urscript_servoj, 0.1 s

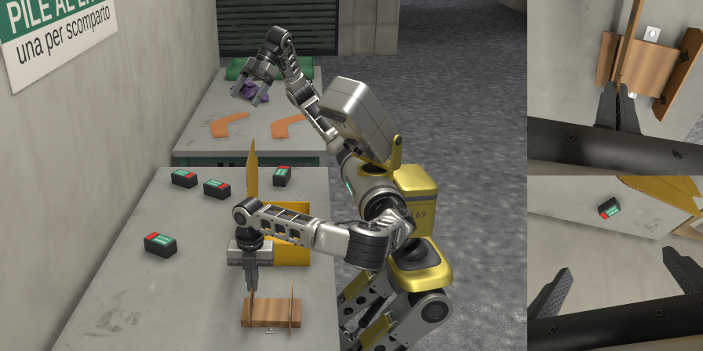R joints 138 44 -73 84 -69 103 -156, 400 -190 437, 56 32 -77, -50 87 0, 110. L joints 130 58 -121 103 -69 89 -59, 423 292 101, 0 0 -100, -99 16 0, 2. Torso joints 267. Base. Camera 459 1403 933, -6 -90 -43, -100 8 -4
servoj([2.4072, 0.7716, -1.2655, 1.4659, -1.2109, 1.8011, -2.7271]) # right
rq_move(0) # right
servoj([2.2653, 1.0041, -2.1032, 1.8059, -1.2125, 1.5614, -1.0326]) # left
rq_move(251) # left
set_torso([0.267])
set_base([0.000, 0.000, 0.0000])

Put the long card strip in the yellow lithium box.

servoj([2.4036, 0.7769, -1.2656, 1.4757, -1.2106, 1.7970, -2.7240]) # right
servoj([2.3258, 0.9423, -2.0868, 1.8926, -1.1361, 1.5593, -0.9014]) # left
rq_move(254) # left
set_torso([0.269])
set_base([0.000, 0.000, 0.0003])
